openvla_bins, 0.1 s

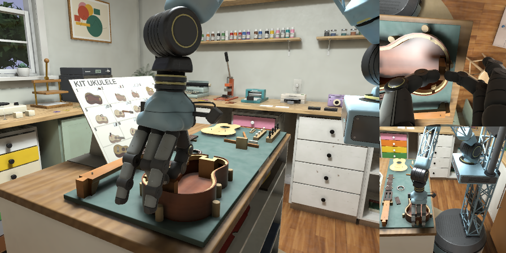R -44 106 527, -4 99 16, -47 12 -87, 8, tips 0 -18 158, 30 96 176, 0 13 160, -30 96 176. Base. Camera 307, 1 -98 -22

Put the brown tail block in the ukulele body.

126 129 127 130 128 127 0 128 128 128 128 128 128 128 128 128 128 128 128 128 128 128
